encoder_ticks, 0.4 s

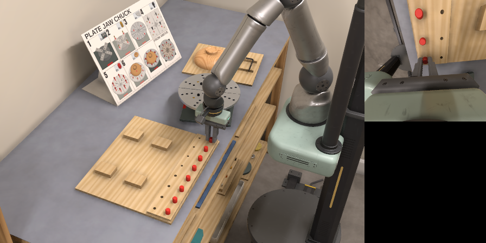R joints -39 20 9 126 -5 35 143, 310 291 37, 0 0 -100, 100 -1 0, 14. Torso joints 479. Base. Camera -141 1509 1205, 32 -69 -65, -91 -42 0
1601,2271,2150,3482,1989,2444,3673,14,479,0,0,2048

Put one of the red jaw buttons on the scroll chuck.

1613,2193,2156,3455,2014,2548,3646,0,479,0,0,2048
